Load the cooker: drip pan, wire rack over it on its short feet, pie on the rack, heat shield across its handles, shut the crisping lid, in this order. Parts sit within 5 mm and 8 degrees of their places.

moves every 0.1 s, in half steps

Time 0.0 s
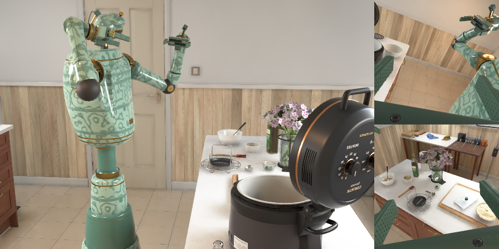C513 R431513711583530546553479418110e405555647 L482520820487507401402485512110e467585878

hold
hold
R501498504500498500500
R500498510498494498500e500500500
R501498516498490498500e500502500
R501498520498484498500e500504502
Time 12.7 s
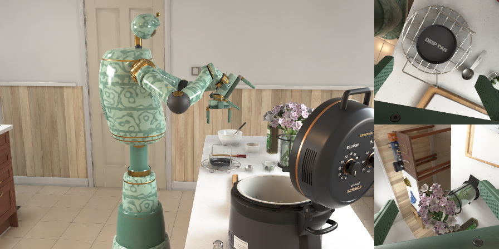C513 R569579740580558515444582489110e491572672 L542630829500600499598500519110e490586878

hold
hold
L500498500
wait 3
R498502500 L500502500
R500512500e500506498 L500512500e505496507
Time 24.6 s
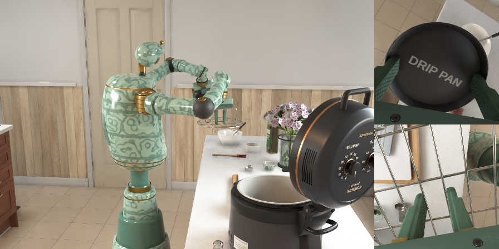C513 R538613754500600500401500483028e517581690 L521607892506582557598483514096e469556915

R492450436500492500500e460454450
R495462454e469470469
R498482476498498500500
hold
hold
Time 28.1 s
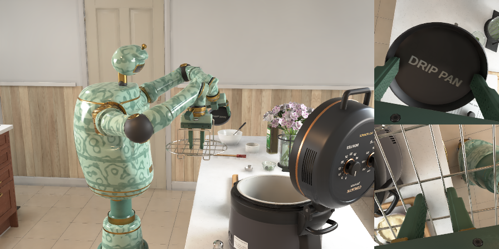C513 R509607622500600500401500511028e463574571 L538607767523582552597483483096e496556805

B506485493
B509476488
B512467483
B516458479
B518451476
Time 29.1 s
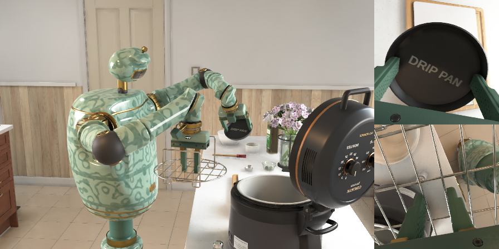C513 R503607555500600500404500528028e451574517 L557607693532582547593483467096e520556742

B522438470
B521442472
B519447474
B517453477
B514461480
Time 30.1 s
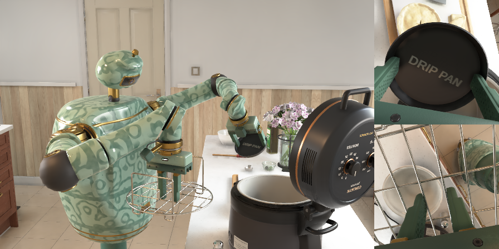C513 R491607508500600500408500540028e432574472 L562607638537582543588483455096e533556686

hold
hold
hold
hold
hold
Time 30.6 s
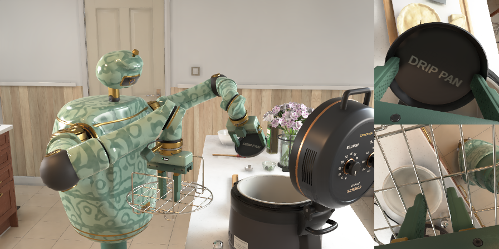C513 R491607508500600500408500540028e433574472 L562607638537582543588483455096e533556686

hold
L510502484493500505500
L521506464484500513500
L529508453481500517500
L532508448477500520500
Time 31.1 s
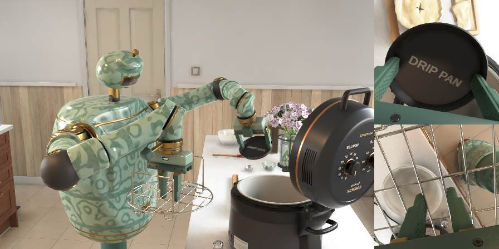C513 R491607508500600500408500540028e433574472 L566608632530589535589487457096e535559683

L532506446475500518500
L532506446475500518500
L534506444475500518500
L534506444477500518500
L532506446477500518500
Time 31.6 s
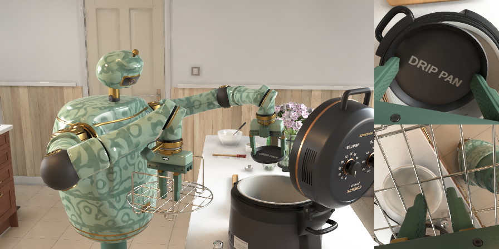C513 R491607508500600500408500540028e433574472 L576611615510599513591496460097e539566674

L528504449477500518500
L524502460480500513500
L516502471485500508500
L508500485
hold
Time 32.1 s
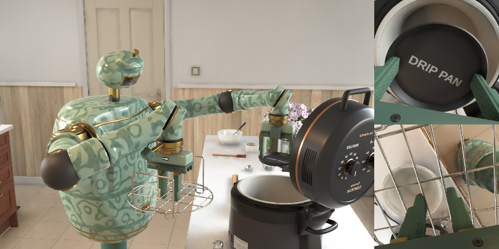C513 R491607508500600500408500540028e433574472 L581612607500600500592500460097e541570667

hold
hold
L499526484
L499554466
L498568462
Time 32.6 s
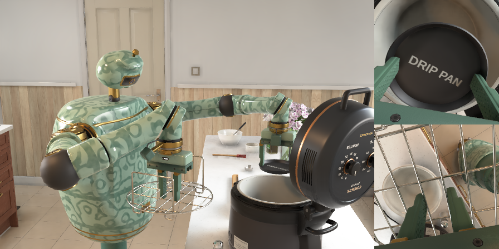C513 R491607508500600500408500540028e433574472 L581620602501600500592500460097e542573664

L499572468
L497574480
L499572492
L500572498
L498572500
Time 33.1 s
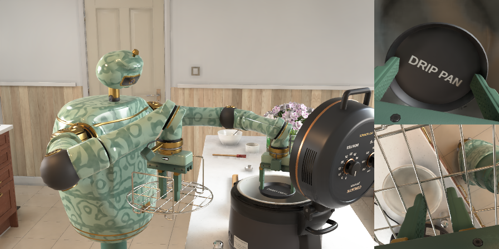C513 R491607508500600500408500540028e433574472 L581640599501600500592500460097e543585660

L498572500
L498572500
L498570500
L498570502
L500566502
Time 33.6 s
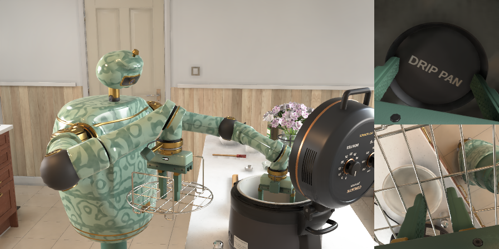C513 R491607508500600500408500540028e433574472 L580660599501600500592500460097e542596659

L500560500
L498544500
L498528500
L498514500
hold
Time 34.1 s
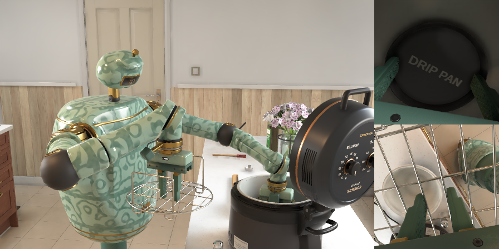C513 R491607508500600500408500540028e433574472 L580669599500600500592500460097e541602658

hold
hold
L500502500500500500490
hold
hold
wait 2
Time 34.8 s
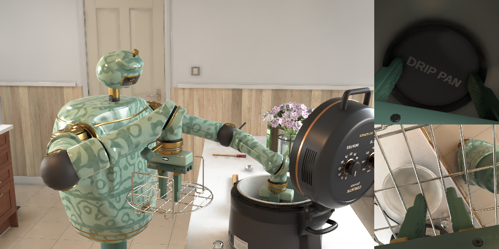C513 R491607508500600500408500540028e433574472 L581670599500600500592500460087e540602658

hold
L498480502
L498458502
L500436500
L498424500
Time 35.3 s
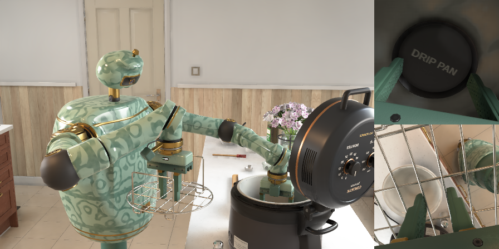C513 R491607508500600500408500540028e433574472 L581659599501600500592499460087e541598659

L498412500
L500404502
L498398502
L497400505500500498513
L496418513494500489500
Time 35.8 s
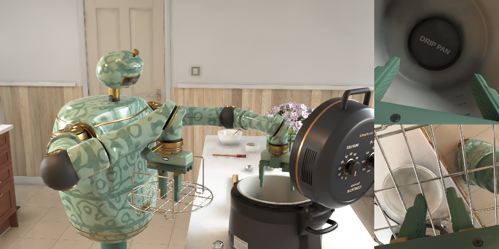C513 R491607508500600500408500540028e433574472 L580633599503600499592497460100e543585661

L498436525491500479500
L495458533488500474500
L496472535487500472500
L496476535487500470500
L494476535487500470500
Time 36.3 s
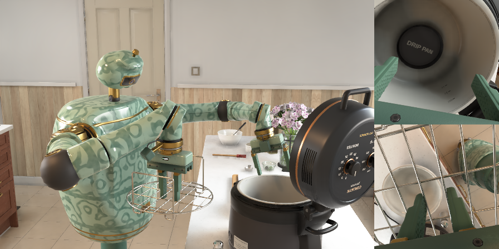C513 R491607508500600500408500540028e433574472 L580623608529595487587468462100e540582680

L494478535487500470500
L494476537487500470500
L494476537485500470500
L494476535485500470500
L494474535487500470500
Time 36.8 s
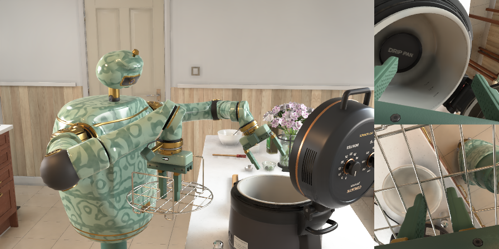C513 R491607508500600500408500540028e433574472 L578617618555580476573440469100e531585699

L494474535487500470500
L494474535487500470500
L493474534487500470500
L495478529490500475500
L495484521493500483500
